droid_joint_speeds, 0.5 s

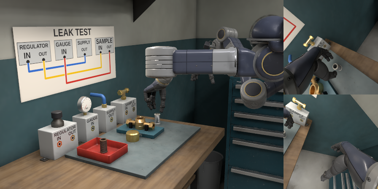R joints -48 62 43 96 -43 -98 -15, 549 -86 185, 0 0 -100, 100 0 0, 96, tips 15 -12 123, 21 106 124, 4 106 125, -13 107 122, -28 104 102. L joints 40 89 -97 87 61 -58 54, 599 162 85, -1 0 -100, -100 7 1, 45, tips 15 -17 124, 24 -77 126, 6 -77 125, -10 -41 66, -22 -39 60. Torso joints 573. Base. Camera -306 997 427, 75 -62 -22, -64 -77 -2

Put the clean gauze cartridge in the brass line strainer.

[0.00, 0.00, 0.00, 0.00, 0.00, 0.00, 0.00, 0.00, 0.000, 0.000, 0.000, 0.000, 0.000, 0.000, 0.000, 0.000, 0.000, 0.000, 0.000, 0.000, 0.000, 0.000, 0.000, 0.00, -0.11, -0.06, -0.02, -0.12, 0.06, 0.04, 0.68, 0.000, -0.013, 0.000, 0.000, 0.018, 0.000, 0.000, 0.015, 0.000, 0.000, 0.000, 0.000, 0.000, 0.000, 0.000, 0.000, 0.000, 0.000, 0.000]
